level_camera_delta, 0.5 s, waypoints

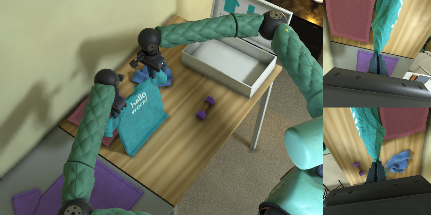R -94 1411 1170, 0 100 0, -80 0 60, 4. L -241 1410 975, 1 100 0, 80 0 -61, 3. Base. Camera 1670, -3 81 58, 100 4 0

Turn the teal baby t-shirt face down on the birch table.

R472443504500500500498 L472443503500500500498
